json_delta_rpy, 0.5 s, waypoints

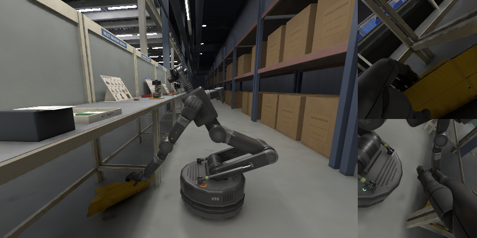R 188 -383 664, -1 0 -100, 17 99 0, 30, tips 56 104 74, 26 144 97, 4 153 102, -18 145 97, -41 124 84. L 648 94 189, 40 -23 -89, -71 54 -46, 42, tips 15 -18 124, 21 -76 125, 4 -75 125, -12 -76 121, -27 -78 109. Base. Camera 137 1257 938, 10 -98 -18, -99 -10 -2

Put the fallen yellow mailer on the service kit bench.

{"right": {"position": {"x": 0.2, "y": 0.2, "z": 0.8}, "rotation": {"roll": -0.1, "pitch": -0.2, "yaw": 0.0}, "thumb": {"thumb_x": 0.0, "thumb_y": 0.0, "thumb_z": 0.1}, "index": {"index_x": 0.1, "index_y": -0.9, "index_z": 0.3}, "middle": {"middle_x": 0.3, "middle_y": -0.3, "middle_z": 0.3}, "little": {"little_x": -0.1, "little_y": 0.4, "little_z": -0.1}}, "left": {"position": {"x": 0.7, "y": -0.5, "z": 0.2}, "rotation": {"roll": 0.1, "pitch": 0.1, "yaw": 0.0}, "grip": 0.33, "thumb": {"thumb_x": 0.0, "thumb_y": -5.0, "thumb_z": 0.0}, "index": {"index_x": 0.0, "index_y": 5.0, "index_z": 0.0}, "middle": {"middle_x": 0.0, "middle_y": 5.0, "middle_z": 0.0}, "ring": {"ring_x": 0.0, "ring_y": 5.9, "ring_z": 0.0}, "little": {"little_x": 0.0, "little_y": 4.0, "little_z": 0.0}}, "base": {"forward": -0.1, "left": 0.1, "turn_left": 0.0}}
